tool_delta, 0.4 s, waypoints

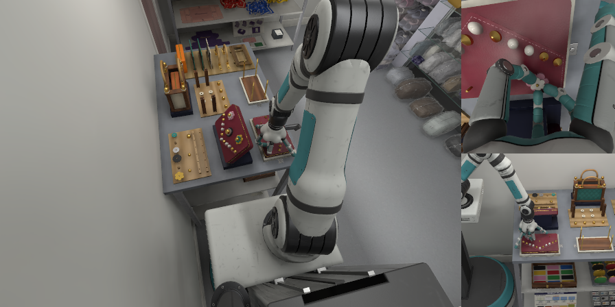R 175 779 491, 0 100 0, -73 0 -68, 20, tips 0 -18 133, 109 -36 133, 11 14 132, -11 15 132, -106 -34 135. Base. Head -12 60. Camera 825, 0 87 50, 100 0 0

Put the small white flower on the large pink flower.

R500500500500500500503t500498500i500500499m501501500r500500500l500500500 B500500500 E500499
